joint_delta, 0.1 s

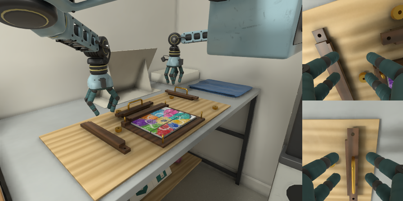R joints 59 52 -70 85 -108 84 -60, 513 -309 95, 0 0 -100, 0 -100 0, 39, tips 19 -28 131, 19 28 131, -19 28 131, -19 -28 131. L joints 80 41 -102 95 -100 71 -50, 477 171 81, 0 -1 -100, -28 -96 1, 39, tips 18 28 131, 19 -28 131, -19 -28 131, -19 28 131. Torso joints 759. Base. Camera -76 490 332, 65 -68 -34, -72 -69 -1

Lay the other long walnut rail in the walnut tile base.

R500500500500500500500501t500500500i500500500m500500500r500500500 L497541510477506500579501t500500500i500501500m500501500r500499500 B500500500
